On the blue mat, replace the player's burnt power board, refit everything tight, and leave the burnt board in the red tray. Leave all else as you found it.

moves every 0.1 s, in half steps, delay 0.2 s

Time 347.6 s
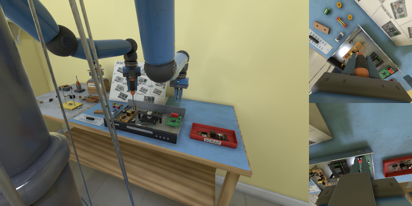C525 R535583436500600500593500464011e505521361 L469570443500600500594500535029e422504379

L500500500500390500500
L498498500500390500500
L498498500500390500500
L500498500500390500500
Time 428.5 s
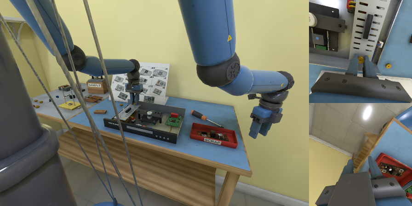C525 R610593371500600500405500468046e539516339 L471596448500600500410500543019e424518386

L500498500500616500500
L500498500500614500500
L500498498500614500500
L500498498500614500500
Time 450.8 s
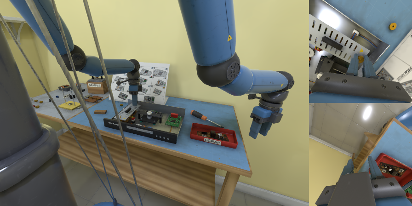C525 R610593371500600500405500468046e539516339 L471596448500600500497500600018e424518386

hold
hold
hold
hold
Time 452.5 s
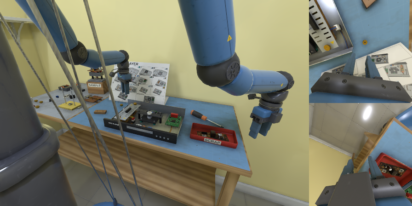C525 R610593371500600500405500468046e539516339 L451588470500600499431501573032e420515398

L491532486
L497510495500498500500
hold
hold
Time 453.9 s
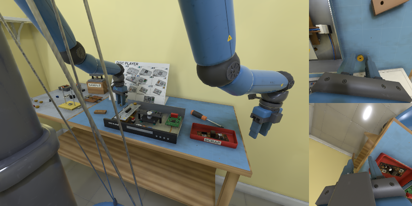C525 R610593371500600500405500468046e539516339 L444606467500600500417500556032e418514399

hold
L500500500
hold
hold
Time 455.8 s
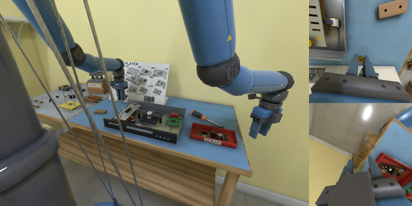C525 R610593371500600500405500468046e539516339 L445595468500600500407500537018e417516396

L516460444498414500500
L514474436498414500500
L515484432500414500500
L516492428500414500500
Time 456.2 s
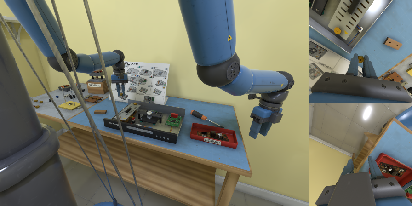C525 R610593371500600500405500468046e539516339 L449584456500600500405500468018e415521384

L515496425498414500500
L515500425498414500500
L513504423500414500500
L513508421500414500500
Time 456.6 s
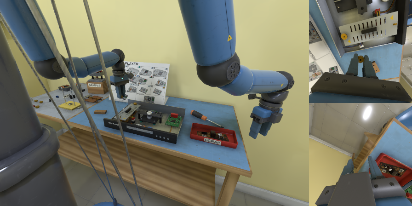C525 R610593371500600500405500468046e539516339 L452582442500600500438500422018e412523375

L513512421500414500500
L511516421498416500500
L510520418498418498500
L507522424500428498500
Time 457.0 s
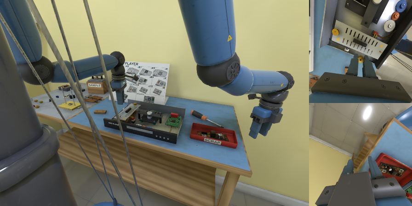C525 R610593371500600500405500468046e539516339 L455585422499600500505500400018e404525361

L504522435500442500500
L503516458500462500500
L502506482
hold
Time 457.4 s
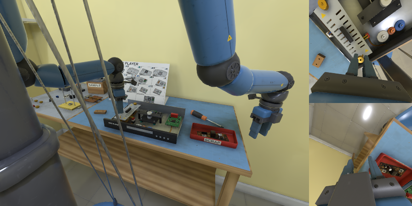C525 R610593371500600500405500468046e539516339 L457589409500600500547501412018e398524355

L500500500498500500500
hold
hold
hold
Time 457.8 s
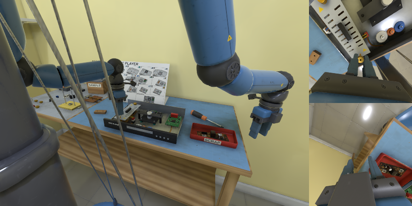C525 R610593371500600500405500468046e539516339 L457590408500600500548500412018e398524355

hold
hold
L500500500
hold
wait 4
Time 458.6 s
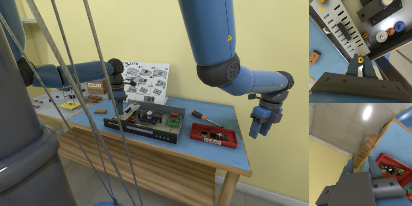C525 R610593371500600500405500468046e539516339 L457590408500600500548500412018e398524355

L498514500
L498526500
L498526500
L500522502
L498524502
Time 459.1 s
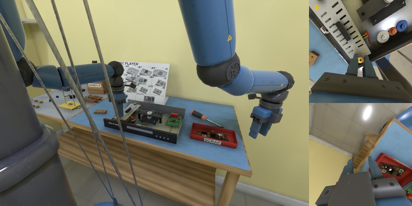C525 R610593371500600500405500468046e539516339 L457592408500600500548500412018e398524355

hold
hold
hold
L498500498500518500500
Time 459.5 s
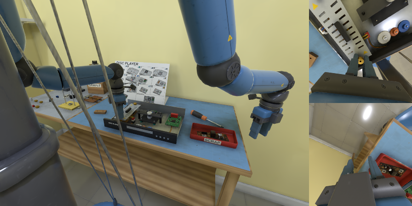C525 R611593371500600500405500468046e539516339 L457595408500600500548500412018e398524355

L498498498502542500500
L498498498502574500500
L498498500500600500500
L498500500498612502500
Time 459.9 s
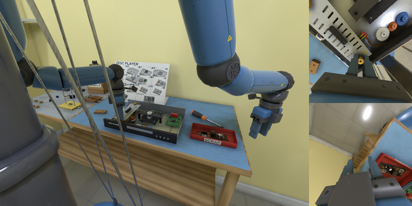C525 R610593371500600500405500468046e539516339 L457595408500600501527500404018e398524355

L498500500500614502500
L498500500500614500500
L498500500500616500500
L498500500500616500500
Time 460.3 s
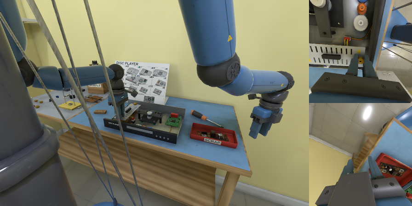C525 R610593371500600500405500468046e539516339 L457596408500600500447500415018e398524355

L498500500500614500500
L500500500500614500500
L500498500500614500500
L500498500500614500500
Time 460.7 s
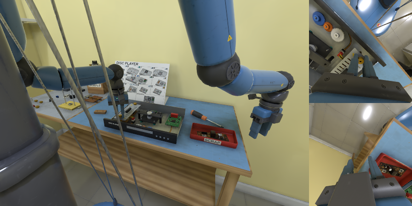C525 R610593371500600500405500468046e539516339 L457596408500600500400500497018e398524355

L500500500500614500500
L500500500500614500500
L500498500500614500500
L500498500500614500500
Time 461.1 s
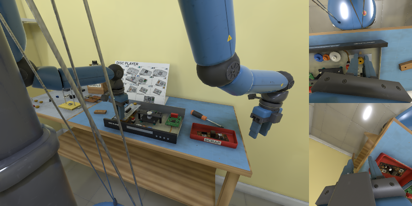C525 R610593371500600500405500468046e539516339 L457596408500600500425500566018e398524355

L500500498502616500500
L500500498502616500500
L500500500500614500500
L500500498500614500500
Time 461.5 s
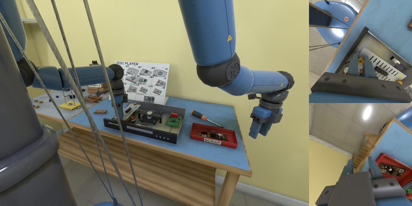C525 R610593371500600500405500468046e539516339 L457596408500600500502500600018e398524355

L500498498500614500500
L500498498500614500500
L500500498500614500500
L498500498500616500500
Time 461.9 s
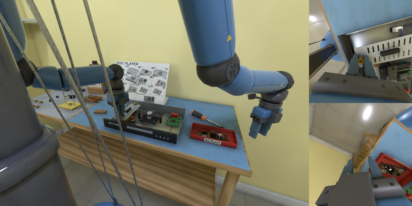C525 R610593371500600500405500468046e539516339 L457595408500600500584500555018e398524355

L498500498500614500500
L498500498500614500500
L498500498500606502500
L498500498500566502500
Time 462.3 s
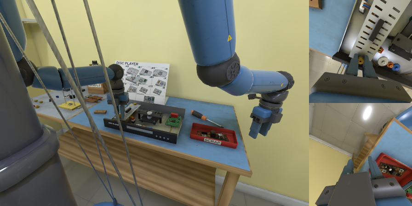C525 R610593371500600500405500468046e539516339 L457595408500600500596500471018e398524355

L498500498498524500500
hold
L498500498500500500500
L498500498500498500510
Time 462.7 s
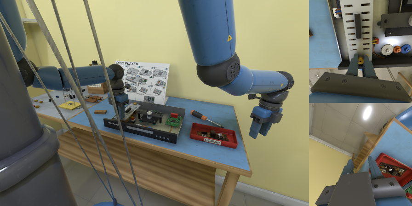C525 R610593371500600500405500468046e539516339 L457595408500600500583500444018e398524355

L498500498500492500508
L498500498500478500500
L498500498500440500500
L498500498500402500500
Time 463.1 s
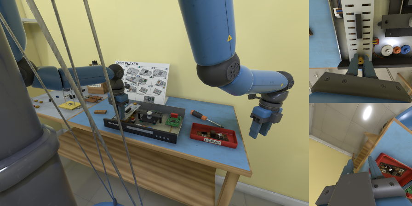C525 R610593371500600500405500468046e539516339 L457595408500600500587500450018e398524355

L498500498498386502500
L498500498498382500500
L498500498500380500500
L500498500500382500500
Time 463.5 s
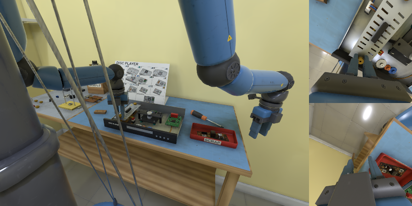C525 R610593371500600500405500468046e539516339 L457596408500600500599500516022e398524355

L500498500500384500500
L500500500500384500500
L500500500500384500500
L500500500500382500500
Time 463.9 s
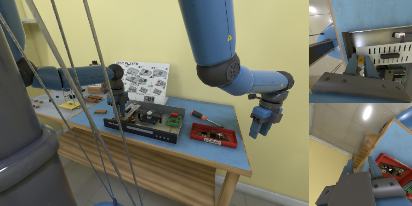C525 R610593371500600500405500468046e539516339 L457595408500600500550500587026e398524355

L500500500500382500500
L498500500498384500500
L498500500498384500500
L500500500500384500500
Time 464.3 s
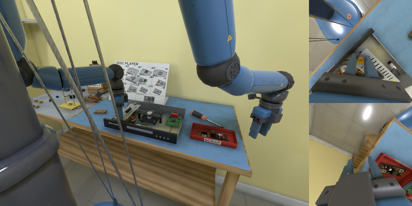C525 R610593371500600500405500468046e539516339 L457596408500600500464500593026e398524355

L502500500500384500500
L500498500500384500500
L500498500500382500500
L500500500500382500500
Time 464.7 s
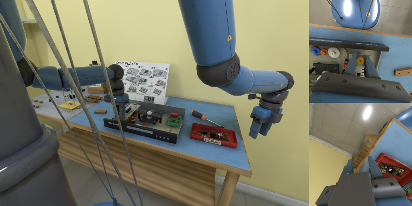C525 R610593371500600500405500468046e539516339 L457596408500600500402500522026e398524355

L500500500500384500500
L500500500500384500500
L500500500500384500500
L500500500500382500500
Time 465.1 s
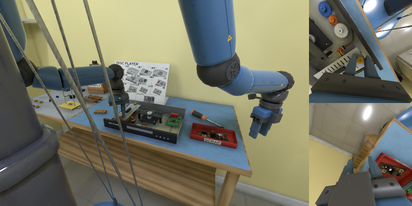C525 R610593371500600500405500468046e539516339 L457596408500600500422500438026e398524355

L500498500500382500500
L500498500500384500500
L500500500500384500500
L500500500500392500500
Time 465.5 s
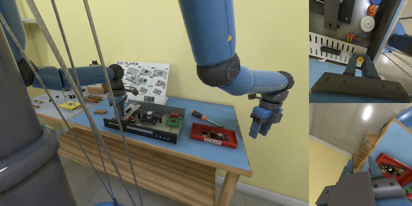C525 R610593371500600500405500468046e539516339 L457595408500600500488500401026e398524355

L500500500500432500500
hold
hold
L500500500502500500500
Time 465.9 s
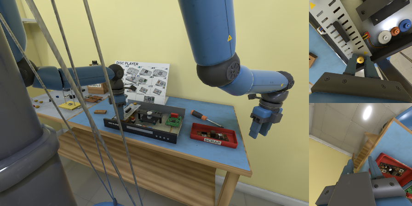C525 R610593371500600500405500468046e539516339 L457596408500600500548500413026e398524355

hold
L498498500500500500500
L498498500500502500489
L500500500500506500500
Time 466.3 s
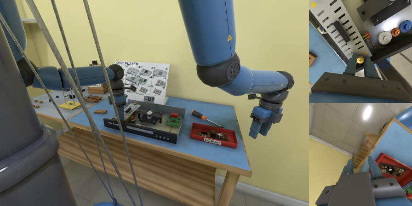C525 R610593371500600500405500468046e539516339 L457596408500600500549500413026e398524355

L500500500500512500500
L500500500500522500500
L500500500500534500500
L500500500500566500500
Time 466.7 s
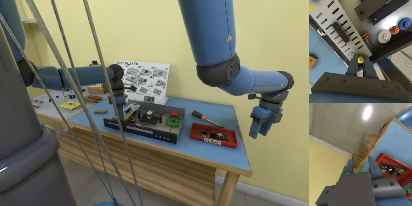C525 R610593371500600500405500468046e539516339 L457596408500600500540500408019e398524355

L500500500500598500495
L500500500500612500500
L500500498500614500500
L500500498500614500500
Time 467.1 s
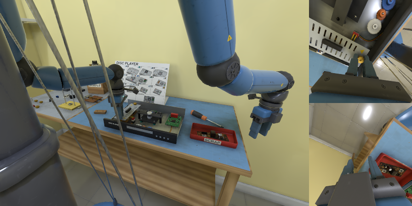C525 R610593371500600500405500468046e539516339 L457596408500600500487500401019e398524355

L500500498500614500500
L500500498500614500500
L498500498500614500500
L498500498500614500500
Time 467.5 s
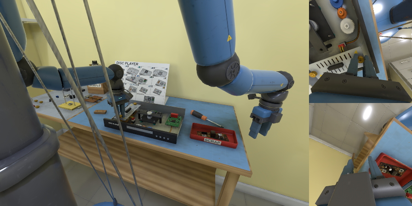C525 R610593371500600500405500468046e539516339 L457596409500600500411500455019e398524355

L498500498500616500500
L498500498500616500500
L498500498500614500500
L498498498500614500500
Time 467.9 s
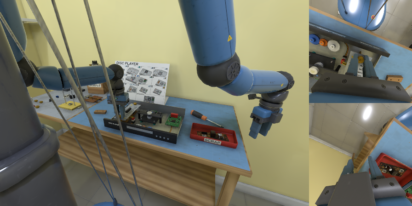C525 R610593371500600500405500468046e539516339 L457596409500600500404500529019e398524355

L498498498500616500500
L498498498500614500500
L498498498500614500500
L497498497500614500500
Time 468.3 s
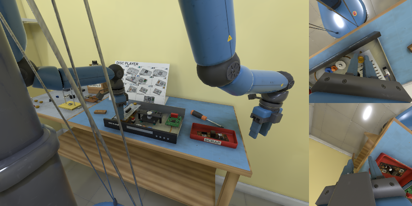C525 R610593371500600500405500468046e539516339 L457596408501600500460500592019e398524355

L496498499502616500500
L496498499502616500500
L498498500502614500500
L498498500500614500500
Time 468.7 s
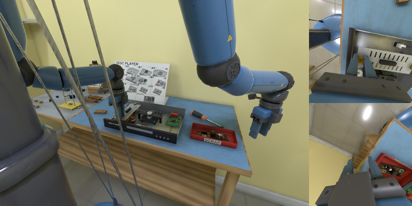C525 R610593371500600500405500468046e539516339 L457596408501600500544500590019e398524355

L498498500500614500500
L498498500502614500500
L498498500502614500500
L498498500500614500500
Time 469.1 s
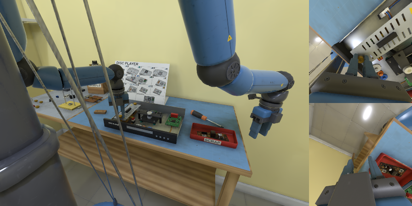C525 R610593371500600500405500468046e539516339 L457596408500600500599500514019e398524355

L498498500500608500500
L498498500500568500500
L498498500500524500500
hold
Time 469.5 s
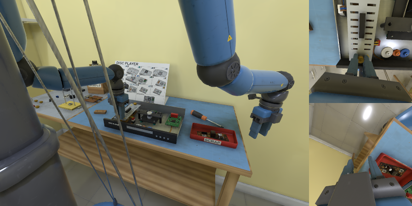C525 R610593371500600500405500468046e539516339 L457596408500600500584500445019e398524355

hold
L500498500500492500510
L500498500500476500507
L500498500500440500500
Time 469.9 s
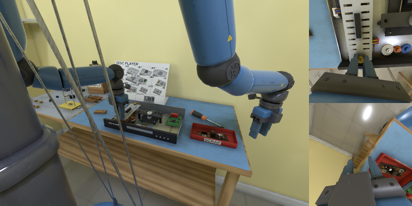C525 R610593371500600500405500468046e539516339 L457596408500600500584500446019e398524355

L500498500500404500500
L500498500500386500500
L498500500500382500500
L498500500500384500500
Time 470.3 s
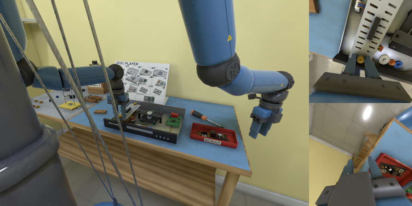C525 R610593371500600500405500468046e539516339 L457595408500600500600500495026e398524355

L500500500500384500500
L500500500500384500500
L500500500500384500500
L500500500500382500500
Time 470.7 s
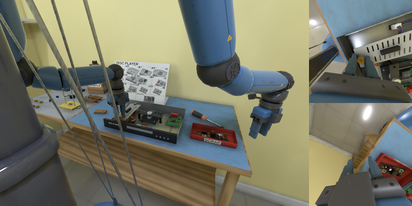C525 R610593371500600500405500468046e539516339 L457596408500600500559500581026e398524355

L500500500500382500500
L500498500500384500500
L500498500500384500500
L500500500500384500500
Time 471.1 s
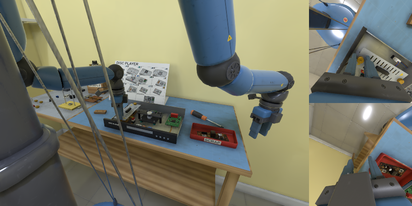C525 R610593371500600500405500468046e539516339 L457596408500600500475500597026e398524355

L500500500500384500500
L500500500500382500500
L500500500500382498500
L500500500500384498500
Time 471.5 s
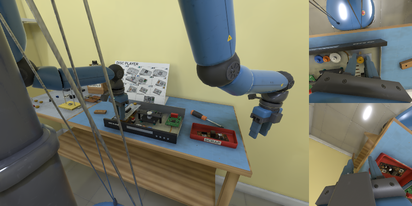C525 R610593371500600500405500468046e539516339 L457596408500600500414500552026e398524355

L498498498500384500500
L500498498500384500500
L500500500500384500500
L500500500500382500500
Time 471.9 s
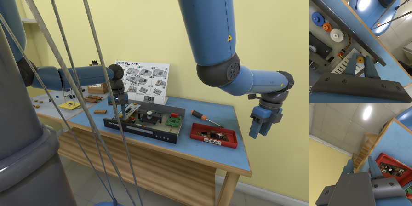C525 R610593371500600500405500468046e539516339 L457595408500600500406500467026e398524355

L500500500500382500500
L500500500500384498500
L500500500500384498500
L498500500500384500500
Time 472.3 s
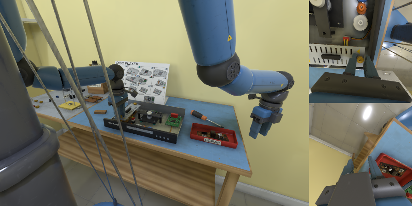C525 R610593371500600500405500468046e539516339 L457596408500600500476500403026e398524355

L500500500500390500500
L500498500500432500500
L500498500500476500500
hold
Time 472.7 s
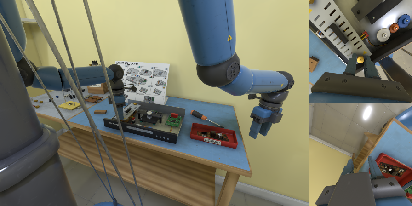C525 R610593371500600500405500468046e539516339 L457596408500600500547500412026e398524355

hold
L500500500500508500489
L500500500500514500500
L500500500500522500500
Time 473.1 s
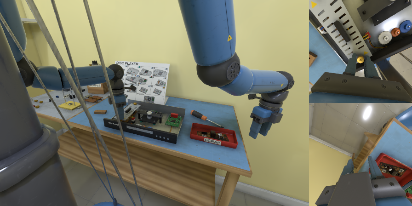C525 R610593371500600500405500468046e539516339 L457596408500600500548500412026e398524355

L500500500500534500500
L500500500500566500500
L500500500500598500500
L500500500500610500495
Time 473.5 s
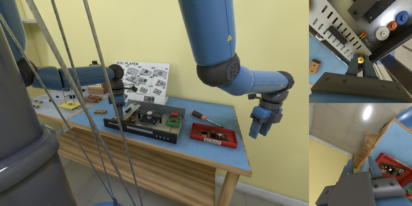C525 R610593371500600500405500468046e539516339 L457596408500600500518500402019e398524355

L500500498500614500500
L500500498500616500500
L500500498500614500500
L498500498500614500500
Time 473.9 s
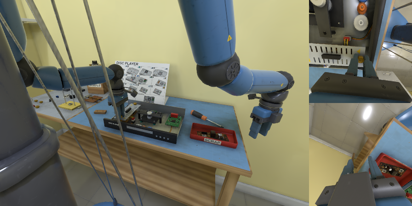C525 R610593371500600500405500468046e539516339 L457596408500600500447500415019e398524355

L498500498500614500500
L498500498500614500500
L498500498500616500500
L498500498500616500500
